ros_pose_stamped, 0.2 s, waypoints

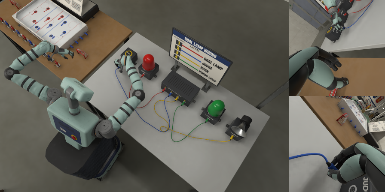R 633 30 49, 6 0 -100, 13 99 1, 9, tips 13 29 103, 18 51 105, 4 51 105. L 463 370 147, 9 -5 -99, -68 73 -10, 28, tips 13 -19 105, 18 -60 105, 3 -60 106. Base. Camera -34 -657 1526, 34 23 -91, 52 -86 -3
right_pose: {position: {x: 0.6333, y: 0.0297, z: 0.0488}, orientation: {x: 0.064, y: 0.998, z: 0.004, w: 0.028}}
right_gripper: {position: 0.0093}
right_thumb: {thumb_x: 0.0134, thumb_y: 0.0292, thumb_z: 0.1034}
right_index: {index_x: 0.0181, index_y: 0.0511, index_z: 0.1048}
right_middle: {middle_x: 0.0036, middle_y: 0.0510, middle_z: 0.1047}
left_pose: {position: {x: 0.4630, y: 0.3701, z: 0.1472}, orientation: {x: -0.368, y: 0.928, z: -0.042, w: 0.033}}
left_gripper: {position: 0.0280}
left_thumb: {thumb_x: 0.0131, thumb_y: -0.0192, thumb_z: 0.1045}
left_index: {index_x: 0.0177, index_y: -0.0595, index_z: 0.1051}
left_middle: {middle_x: 0.0034, middle_y: -0.0601, middle_z: 0.1058}
base: {forward: 0.0000, left: 0.0000, turn_left: 0.000}

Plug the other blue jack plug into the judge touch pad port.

right_pose: {position: {x: 0.6449, y: 0.0274, z: 0.0503}, orientation: {x: 0.054, y: 0.998, z: 0.004, w: 0.021}}
right_gripper: {position: 0.0000}
right_thumb: {thumb_x: 0.0147, thumb_y: 0.0394, thumb_z: 0.1002}
right_index: {index_x: 0.0168, index_y: 0.0443, index_z: 0.1020}
right_middle: {middle_x: 0.0038, middle_y: 0.0471, middle_z: 0.1031}
left_pose: {position: {x: 0.4634, y: 0.3702, z: 0.1469}, orientation: {x: -0.368, y: 0.928, z: -0.042, w: 0.033}}
left_thumb: {thumb_x: 0.0130, thumb_y: -0.0194, thumb_z: 0.1045}
left_middle: {middle_x: 0.0034, middle_y: -0.0601, middle_z: 0.1057}
